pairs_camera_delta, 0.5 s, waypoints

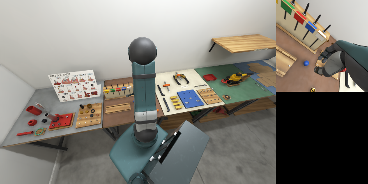R -24 43 886, 0 67 74, -10 -74 67, 24, tips 15 28 124, 21 66 125, 4 67 125. Base. Head -46 52. Camera 866, 0 -62 -79

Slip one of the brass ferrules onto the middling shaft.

position x=+93 y=+78 z=+42 rotation rx=-2.0 ry=+9.0 rz=+10.7 grip=+1 thumb thumb_x=+0 thumb_y=-1 thumb_z=+0 index index_x=+0 index_y=+0 index_z=+0 middle middle_x=+0 middle_y=+0 middle_z=-1 | base forward=+0 left=+0 turn_left=+0.0 | head pan=+0.1 tilt=+0.0
